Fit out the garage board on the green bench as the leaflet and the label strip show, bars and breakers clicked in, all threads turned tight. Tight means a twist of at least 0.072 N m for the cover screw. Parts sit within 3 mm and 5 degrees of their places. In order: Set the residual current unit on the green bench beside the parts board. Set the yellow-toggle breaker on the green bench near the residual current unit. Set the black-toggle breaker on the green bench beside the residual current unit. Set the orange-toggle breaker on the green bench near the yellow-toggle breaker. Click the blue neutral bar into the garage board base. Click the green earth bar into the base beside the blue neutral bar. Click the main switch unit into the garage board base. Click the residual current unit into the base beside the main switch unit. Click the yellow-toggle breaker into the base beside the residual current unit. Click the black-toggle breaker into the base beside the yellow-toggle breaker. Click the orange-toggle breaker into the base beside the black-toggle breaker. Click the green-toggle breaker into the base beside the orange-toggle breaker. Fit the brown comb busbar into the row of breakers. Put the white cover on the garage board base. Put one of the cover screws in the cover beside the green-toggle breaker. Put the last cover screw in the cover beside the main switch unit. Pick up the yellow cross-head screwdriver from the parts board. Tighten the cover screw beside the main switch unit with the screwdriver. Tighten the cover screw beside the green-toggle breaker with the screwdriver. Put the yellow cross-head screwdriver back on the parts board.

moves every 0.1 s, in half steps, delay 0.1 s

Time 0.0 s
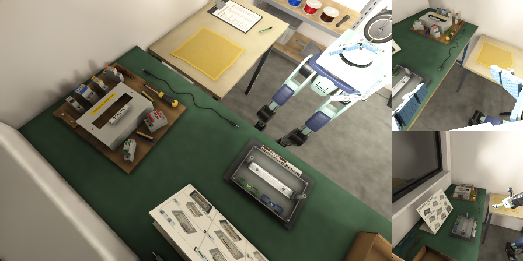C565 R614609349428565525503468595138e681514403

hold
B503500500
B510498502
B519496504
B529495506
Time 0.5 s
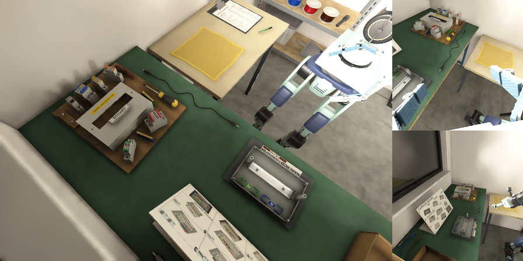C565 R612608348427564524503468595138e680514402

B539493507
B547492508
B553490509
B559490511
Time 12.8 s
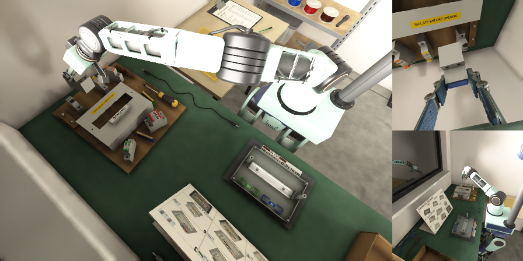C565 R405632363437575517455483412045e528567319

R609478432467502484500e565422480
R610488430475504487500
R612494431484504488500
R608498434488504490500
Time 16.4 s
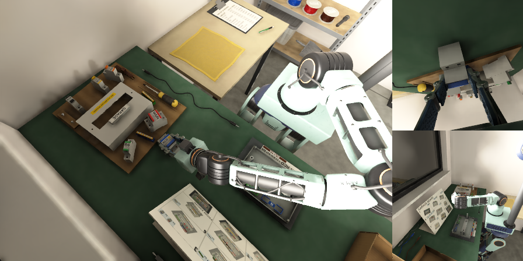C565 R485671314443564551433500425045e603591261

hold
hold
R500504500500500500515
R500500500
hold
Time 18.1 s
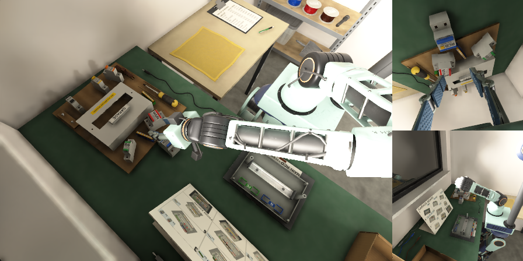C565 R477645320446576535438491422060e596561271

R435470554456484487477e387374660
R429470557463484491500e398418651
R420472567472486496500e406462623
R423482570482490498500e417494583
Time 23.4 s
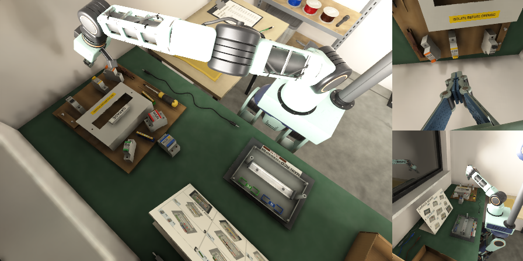C565 R409637381450582527456502410000e524569328

hold
R501522498500504500537
R499548497499508502500
R500568496499510502500
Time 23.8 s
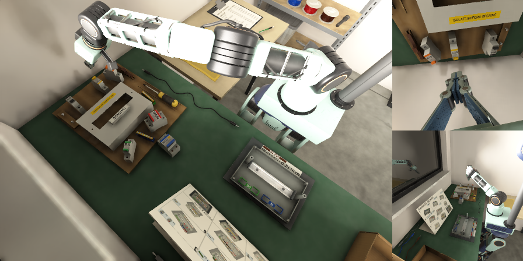C565 R409642381450582528454502411005e524572327

R501574498499512502500
R498576499499512502500
R493574500499510502500
R486566508499506502500
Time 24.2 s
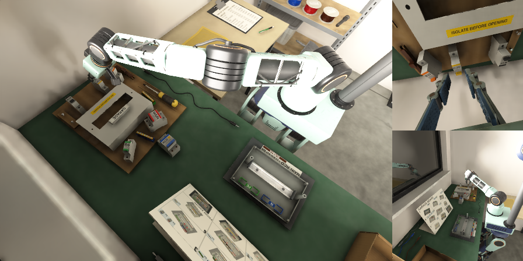C565 R408658380452582531446501416037e521581325

R479556515
R478544517
R483530513
R491514506
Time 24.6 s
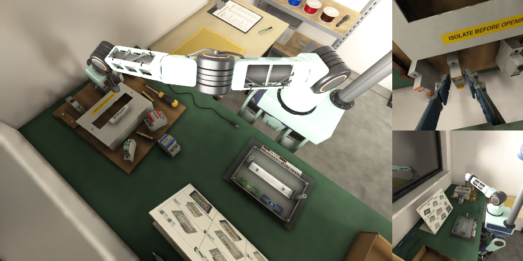C565 R405667383452582532445500416037e518588329

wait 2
R500500500
hold
R500500500500500500463
R500500500
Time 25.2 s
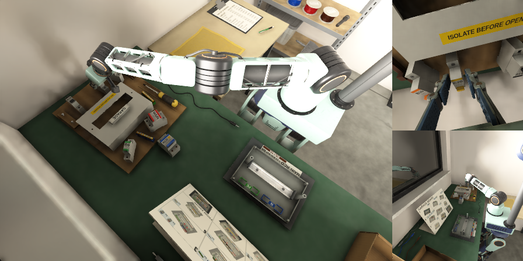C565 R404668384452582531446500416037e517590331

hold
hold
hold
hold
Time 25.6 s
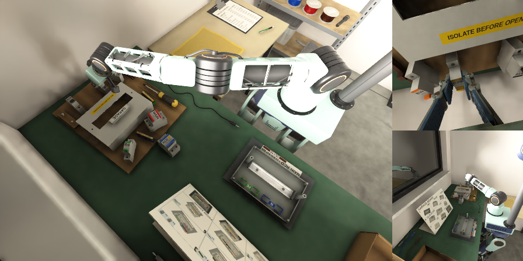C565 R404668384452582531445500416022e517590331

hold
hold
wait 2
R500476500
R500448500e505476496
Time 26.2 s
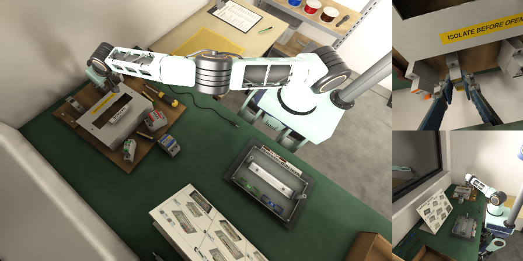C565 R404668384452582531445500416022e518589331

R500420500e508468495
R500408500
R501404498
R508406495501496498500
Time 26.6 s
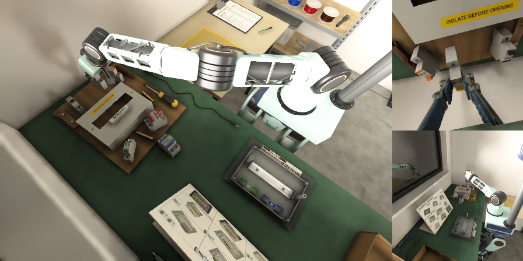C565 R404651384452582531446500416022e519581331

R527420487503482495500
R548438476505468492500
R568458467506456490500
R578472462509450489500e559402478
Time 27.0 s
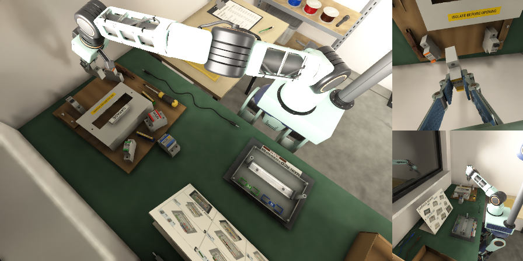C565 R411635380450583525461505408022e528563327

R582480460509446489500e563408490
R583484458512446489500
R583486458515446491500
R585488459517446492500
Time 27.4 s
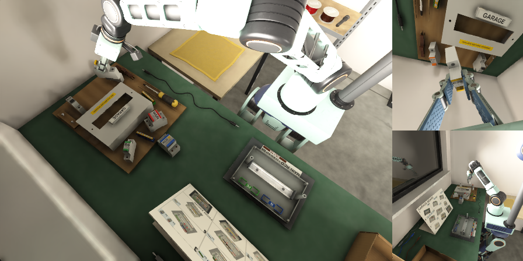C565 R429631371448585512500514401022e543543326

R581490461517448492500
R576494465517452492500
R561496470516462493500
R548498476513470494500
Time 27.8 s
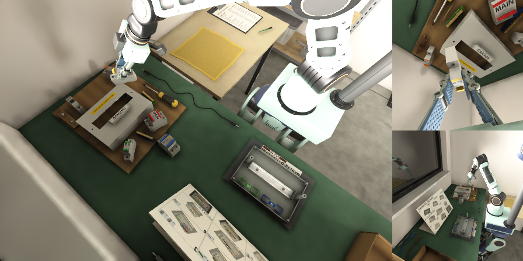C565 R446629363449586504536526411022e557530330

R529500488508482495500
R516500494505490496500
R519500493507488497500
R527498487508482498500
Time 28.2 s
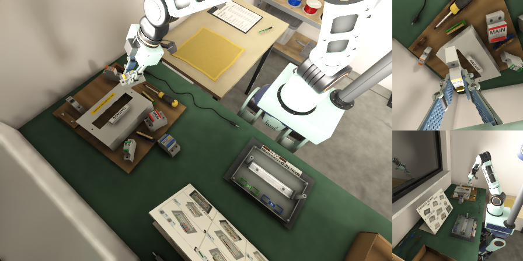C565 R452629361451587503547530417022e560528330

R546500479510472495500
R561502470511464490500e539478510
R573506463509454486500e540476518
R577508464503448483500e534480529
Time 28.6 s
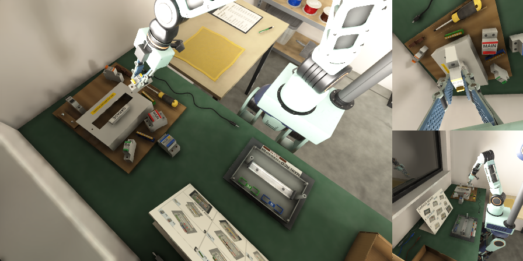C565 R461629356453588500564534431022e567524332

R574510466496448481500
R571512467489448479500
R565514468483450478500
R562514468479452477500
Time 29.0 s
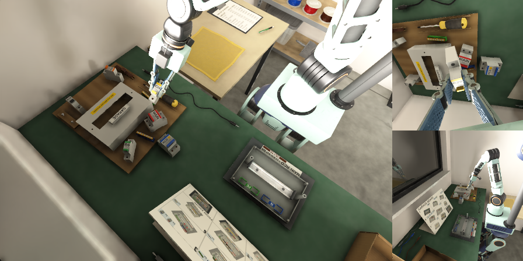C565 R479632347471594481591521464022e571521340

R559514471474454481500
R560516472473454483500
R560516472469454485500
R556520471470458488500
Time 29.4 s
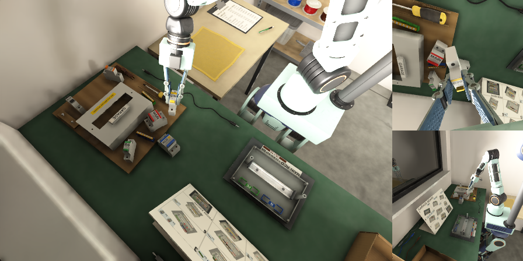C565 R493635341495591458600504496022e563524344

R541540481474468493500
R526560488482480495500
R513572494
R507576497498498499500e453534496
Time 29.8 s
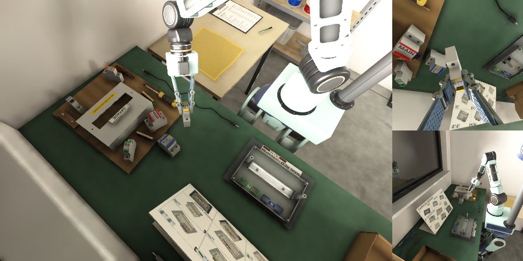C565 R500643337509582444599500517022e554529347

R500576500
R497574501
R499564502
R502550501
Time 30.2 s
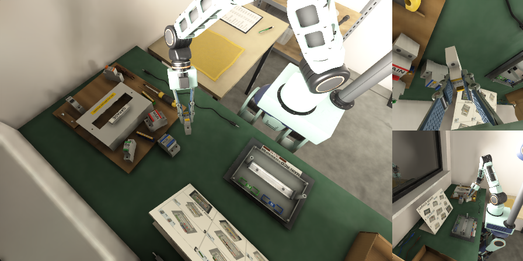C565 R501660337511582443598500518022e544537347

R502528501
hold
hold
hold
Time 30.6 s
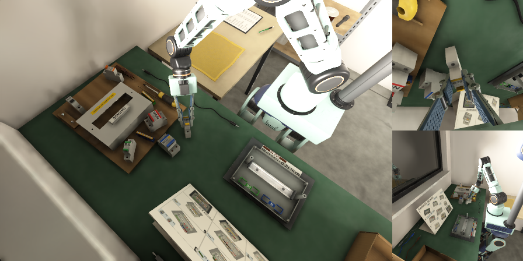C565 R501667337510582444598500517022e540541348

hold
R498510499
R499522497
R499524497
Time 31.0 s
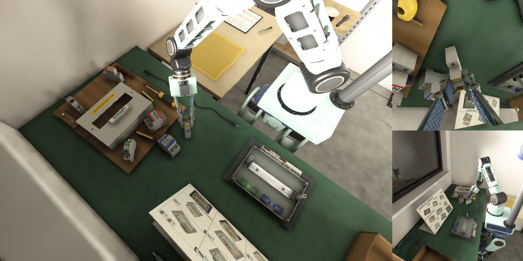C565 R501669337510582444598500518022e539542348

R500516500
R501508503
hold
R499506502500500500500
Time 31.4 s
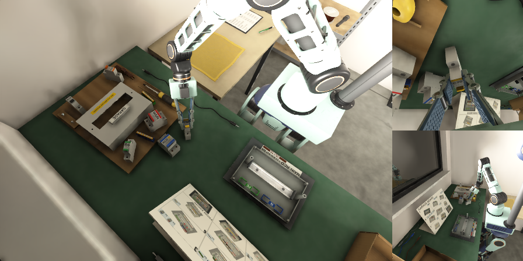C565 R501671336510582444598500518022e538543348

hold
R499506502500500500515
R499502502
R500498500
hold
R501498498
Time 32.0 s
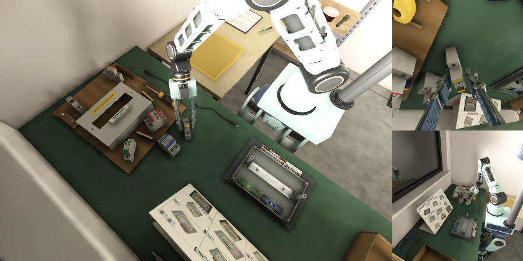C565 R501671337510582444598500518037e538543348

hold
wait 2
R500476500
R500448500
R500424500e542458489
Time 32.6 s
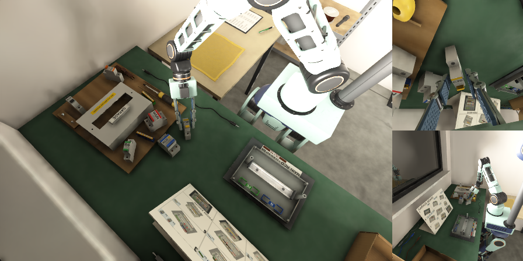C565 R501669336510582443598500518037e539542348

R498414499501502498500e549456486
R487418499508514498500e556454483
R475430498514526497500e558458480
R465458495518538497500
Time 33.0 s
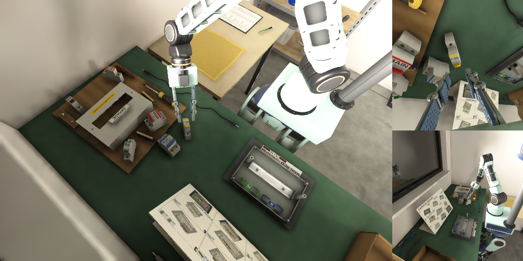C565 R499650336506584446599499510037e553530344

R457480494521548497500
R452490493522552499500
R451490495519552503500
R454490494516554505500
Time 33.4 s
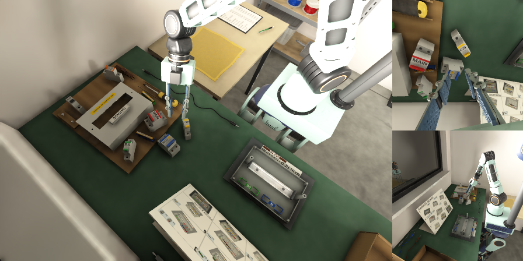C565 R489645335490591461597499475037e561526338

R454490494513556506500
R451488495511556509500
R448488496510556511513
R438490497504556512500
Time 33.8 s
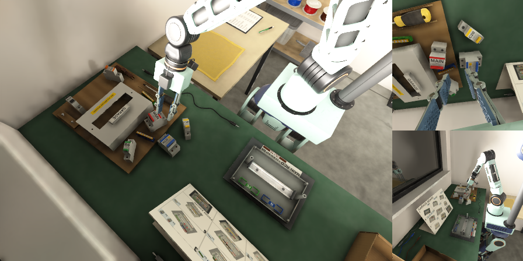C565 R480643334475593475581507442037e566524334

R424492497499556513500e490518451
R407492498494554513500
R392492498490552512500
R382496504487550513500
